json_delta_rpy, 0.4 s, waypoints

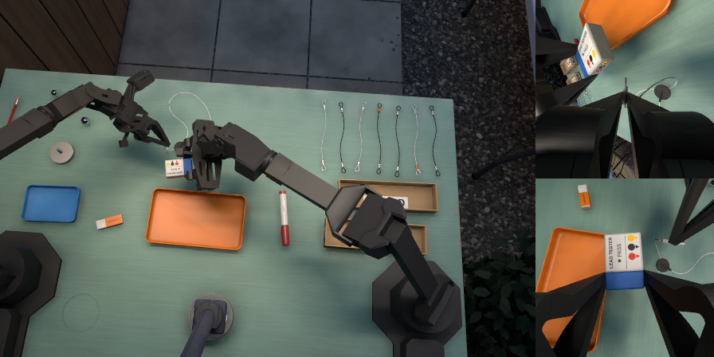R 322 77 109, -4 49 -87, 98 18 5, 39. L 380 138 107, -17 -68 -72, 35 64 -69, 4. Camera 10 -112 1086, 29 1 -96, 7 -100 1

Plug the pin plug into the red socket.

{"right": {"position": {"x": -4.4, "y": 8.3, "z": 0.7}, "rotation": {"roll": 0.3, "pitch": -0.3, "yaw": -0.7}, "grip": 0.44}, "left": {"position": {"x": -6.1, "y": -16.3, "z": 2.9}, "rotation": {"roll": -2.3, "pitch": 14.6, "yaw": 13.5}, "grip": 0.00}}
